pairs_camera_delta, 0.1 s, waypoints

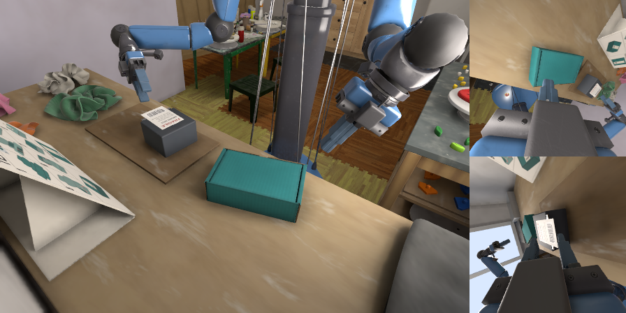R -275 -194 821, 40 88 -25, -39 41 82, 40. L 183 -26 526, -48 64 60, -84 -53 -11, 0. Base. Camera 1286, 1 -77 -64

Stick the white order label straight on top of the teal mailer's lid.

R: position x=+21 y=+37 z=-3 rotation rx=+0.2 ry=-0.4 rz=+0.1 | L: position x=+0 y=+0 z=-1 rotation rx=-0.1 ry=-0.1 rz=+0.0 grip=+1 | base forward=+0 left=-1 turn_left=+0.0
